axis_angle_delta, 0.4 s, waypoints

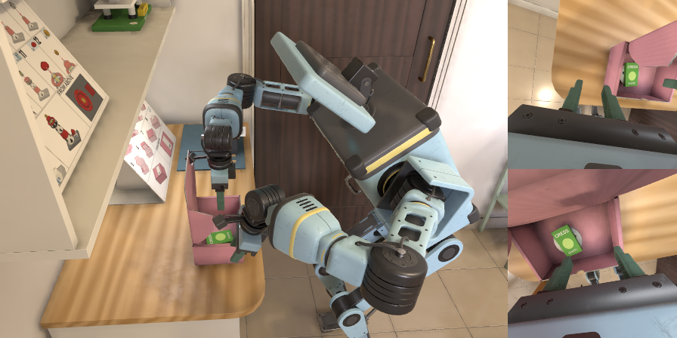R 519 -50 123, 1 0 -100, -16 -99 0, 74. L 518 186 138, 30 -25 -92, -19 -96 20, 35. Base. Camera 631 908 915, -18 -79 -58, -98 22 0

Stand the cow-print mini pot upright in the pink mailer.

right position: -3.2 -12.5 0.6; rotation: 0.01 0.03 -1.00 24.7
left position: 0.0 0.0 0.0
base: 0.0 0.0 0.0
